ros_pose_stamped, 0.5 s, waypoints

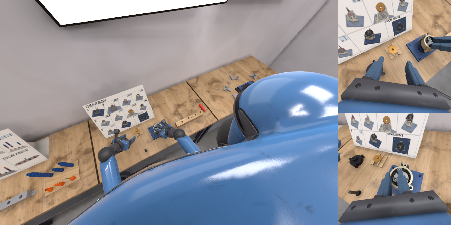R 418 -105 96, 69 39 -61, 49 -87 0, 21. L 430 94 135, 49 -42 -77, -65 -76 0, 60. Base. Camera 90 -32 881, 45 -24 -86, -47 -88 0
right_pose: {position: {x: 0.4178, y: -0.1046, z: 0.0959}, orientation: {x: -0.869, y: -0.228, z: -0.425, w: 0.113}}
right_gripper: {position: 0.0205}
left_pose: {position: {x: 0.4297, y: 0.0942, z: 0.1355}, orientation: {x: 0.880, y: -0.328, z: 0.321, w: 0.121}}
left_gripper: {position: 0.0600}
base: {forward: 0.0000, left: 0.0000, turn_left: 0.000}

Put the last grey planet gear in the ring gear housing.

right_pose: {position: {x: 0.4189, y: -0.1071, z: 0.1086}, orientation: {x: -0.870, y: -0.224, z: -0.425, w: 0.111}}
right_gripper: {position: 0.0586}
left_pose: {position: {x: 0.4298, y: 0.1157, z: 0.1274}, orientation: {x: 0.883, y: -0.320, z: 0.322, w: 0.118}}
left_gripper: {position: 0.0500}
base: {forward: 0.0000, left: -0.0001, turn_left: 0.000}
